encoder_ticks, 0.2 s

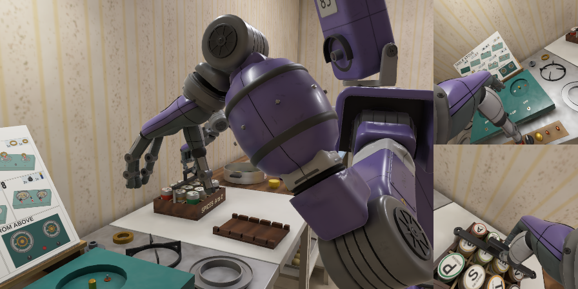R joints 112 42 -88 83 57 -64 54, 660 -211 982, 3 0 -100, 99 -10 3, 2, tips 15 34 123, 16 58 125, 7 45 64, -10 43 57. L joints 29 71 46 117 80 -106 13, 368 443 1146, 0 0 -100, -100 0 0, 96, tips 15 12 123, 21 -106 124, 4 -106 125, -13 -107 122. Torso joints 432. Base. Camera 124 882 1292, 36 -92 -17, -93 -36 -1
3318,2530,1051,2996,2692,1319,2665,2,15,34,123,16,58,125,7,45,64,-10,43,57,2378,2852,2569,3383,2959,840,2200,96,15,12,123,21,-106,124,4,-106,125,-13,-107,122,432,0,0,2048

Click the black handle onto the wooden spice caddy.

3305,2524,1046,2982,2686,1331,2663,0,21,74,102,24,20,100,7,45,63,-10,43,57,2379,2858,2562,3380,2960,847,2202,96,15,12,123,21,-106,124,4,-106,125,-13,-107,122,432,0,0,2048
